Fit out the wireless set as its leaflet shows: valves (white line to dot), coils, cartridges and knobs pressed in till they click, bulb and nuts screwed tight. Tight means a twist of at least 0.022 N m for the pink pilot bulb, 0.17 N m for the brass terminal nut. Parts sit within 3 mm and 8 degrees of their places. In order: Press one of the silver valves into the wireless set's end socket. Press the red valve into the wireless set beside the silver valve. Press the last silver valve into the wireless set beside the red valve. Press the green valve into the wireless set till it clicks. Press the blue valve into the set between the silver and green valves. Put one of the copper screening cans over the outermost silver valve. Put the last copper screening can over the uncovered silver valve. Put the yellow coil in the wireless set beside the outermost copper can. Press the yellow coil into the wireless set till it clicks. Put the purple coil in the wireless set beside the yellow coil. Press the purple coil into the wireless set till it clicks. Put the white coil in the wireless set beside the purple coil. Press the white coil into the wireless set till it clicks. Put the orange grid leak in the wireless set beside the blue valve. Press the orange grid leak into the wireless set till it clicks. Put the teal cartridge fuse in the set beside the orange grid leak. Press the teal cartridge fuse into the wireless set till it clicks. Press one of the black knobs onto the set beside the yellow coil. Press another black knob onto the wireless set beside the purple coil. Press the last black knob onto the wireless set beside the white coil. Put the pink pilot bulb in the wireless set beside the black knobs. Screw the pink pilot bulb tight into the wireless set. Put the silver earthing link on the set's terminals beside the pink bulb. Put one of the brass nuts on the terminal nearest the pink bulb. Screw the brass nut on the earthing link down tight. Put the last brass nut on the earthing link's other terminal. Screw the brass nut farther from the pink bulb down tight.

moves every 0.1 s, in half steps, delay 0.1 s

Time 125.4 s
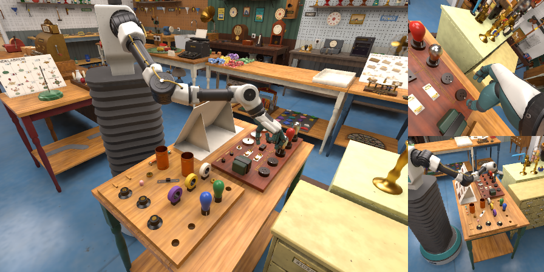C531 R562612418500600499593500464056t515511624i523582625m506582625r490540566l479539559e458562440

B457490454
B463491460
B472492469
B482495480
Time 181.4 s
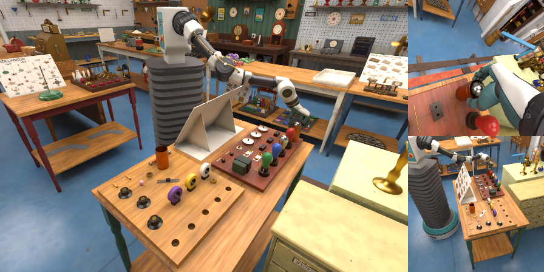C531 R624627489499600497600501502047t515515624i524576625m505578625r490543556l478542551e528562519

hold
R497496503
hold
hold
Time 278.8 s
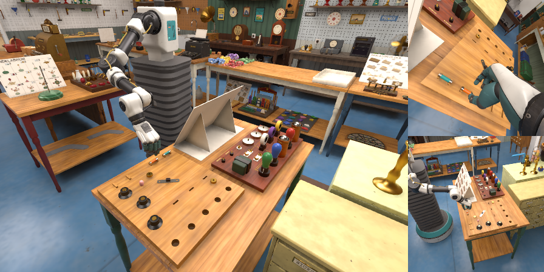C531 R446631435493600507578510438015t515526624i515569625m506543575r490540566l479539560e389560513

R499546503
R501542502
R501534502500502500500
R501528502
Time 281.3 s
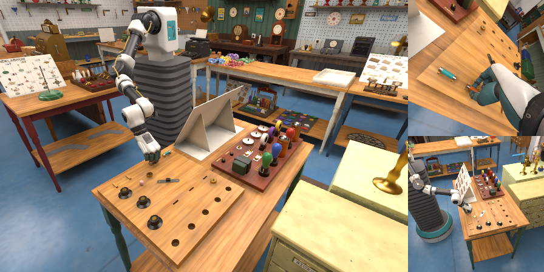C531 R446643435492599507577511437001t516534624i517557625m506543570r490540562l479539556e398567515

R497438503499490503500i501490496m500500497r500500497l500501498
R492430503497478505500
R487446506498468507500t501510497m500500497r500501497l500500498
R487460504496464508500
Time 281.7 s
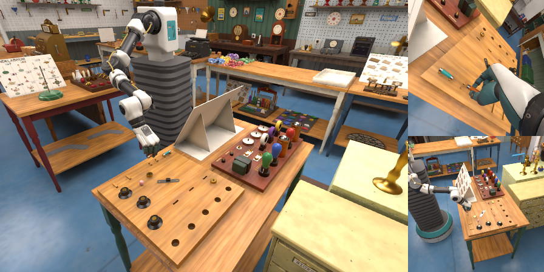C531 R445634435488599504583512445000t515535624i516557625m506544567r490540559l479541554e392562513

R487472504497464509500m500500497l500501498
R487476504497462509500
R487478504497462509500m500501498r499501499
R485482505498462507500
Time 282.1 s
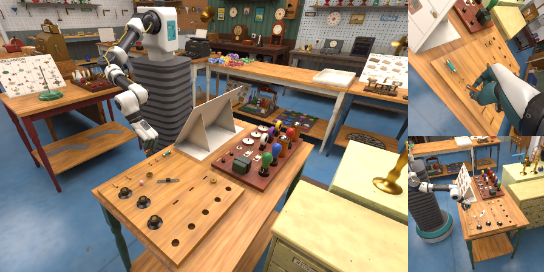C531 R441628435482598498593517468000t515535624i516557625m506544564r490541557l478541551e390556510

R485484505498462507500
R484486503497462509500
R485488505497464509500
R485490505497464509500
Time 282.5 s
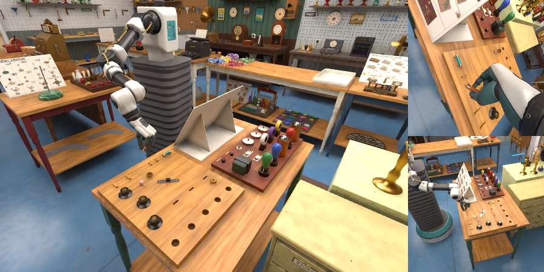C531 R438626435478597490597522493001t515535624i516557625m506545563r490542556l478542551e390554509

R485490505497462509500
R485490505497462509500
R485490505496462508500
R485492505496464508500
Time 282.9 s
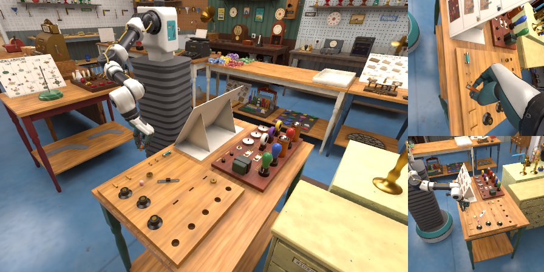C531 R435625435475595482594528518001t515535624i516557625m506545563r490542556l478542551e392553508

R483492506497462509500
R483492506497462509500
R483492506497464509500
R485490505497464509500
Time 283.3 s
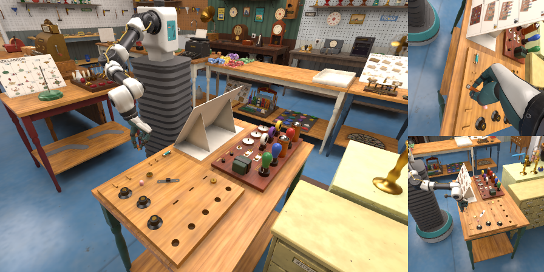C531 R432624435476593473585534541001t515535624i516557625m506545563r490542556l478542551e393553507

R483490506497464509500
R483492506497462509500
R483492506497462509500
R483492506496462508500
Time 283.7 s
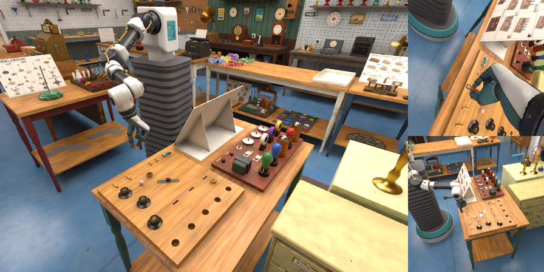C531 R428623435478591465569540560001t515535624i516557625m506545563r490542556l478542551e394553507

R483492506496464508500
R483492506495462510500
R483490506495462510500
R480490504497462509500
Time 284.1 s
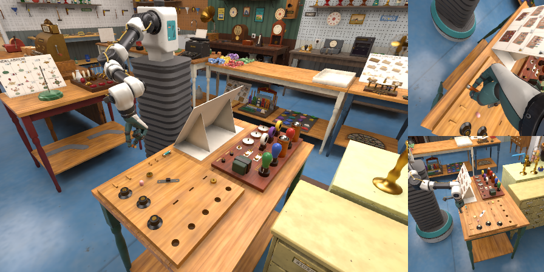C531 R425622435483589457548545575001t515535624i516557625m506545563r490542556l478542551e393552507

R480490504497464509500
R483492506497464509500
R483492506496462508500
R482492504496462508500
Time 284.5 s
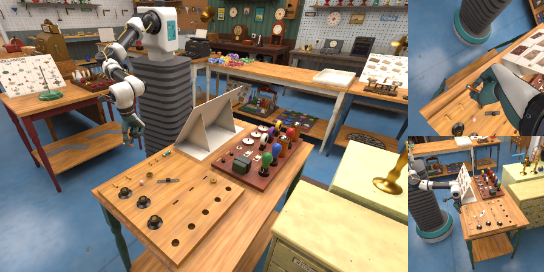C531 R422621436490587451525549583001t515535624i516557625m506545563r490542556l478542551e390551507

R482492504496466508500
R489494504498478507500
R497494503
hold
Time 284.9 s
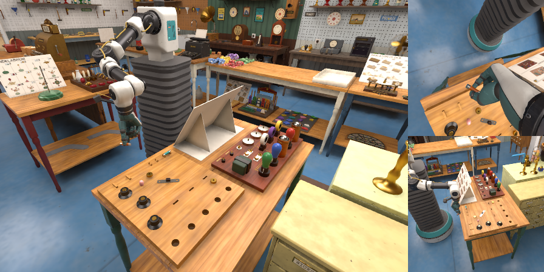C531 R419620435496586448505552585001t515535624i516557625m506545563r490542556l478542551e387549507

hold
hold
B500499504
B501495514
B501490528
